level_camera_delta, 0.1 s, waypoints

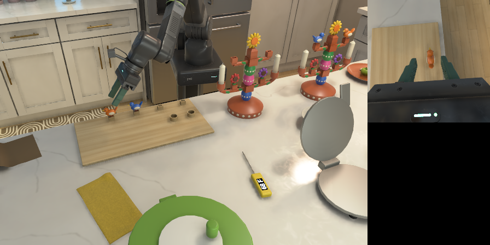R -250 597 964, -55 81 -22, -38 0 93, 50. Base. Camera 1613, 0 59 81, 100 0 0

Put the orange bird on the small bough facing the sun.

R487506498500501500500 B500500500
